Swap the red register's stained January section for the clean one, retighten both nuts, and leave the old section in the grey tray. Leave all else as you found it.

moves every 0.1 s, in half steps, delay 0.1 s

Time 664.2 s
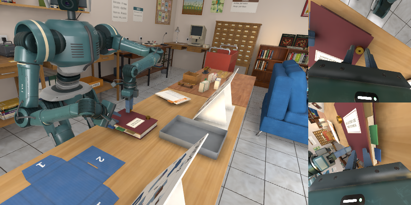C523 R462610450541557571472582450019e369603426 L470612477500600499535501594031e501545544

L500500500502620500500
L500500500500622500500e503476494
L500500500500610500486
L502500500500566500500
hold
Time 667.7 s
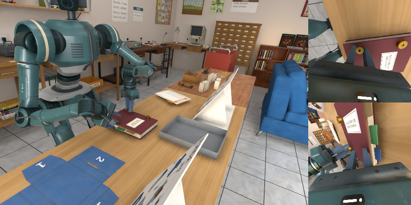C523 R462610450541557571472582450019e369603426 L470611477500600499564499423023e492570547

hold
hold
L498498500
L498492500
L498484500
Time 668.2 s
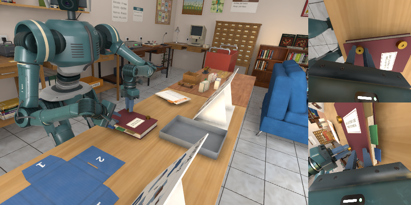C523 R462610450541557571472582450019e369603426 L470611477500600499565500424023e492570547

L500480502
L505480505
L510482513
L515490526
L523498539
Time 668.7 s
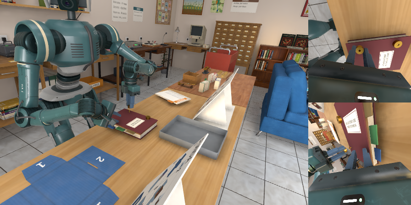C523 R462610450541557571472582450019e369603426 L471606479499600499564500423023e493568548

L526512547
L526522545
L518534534
L513542521
L507546509
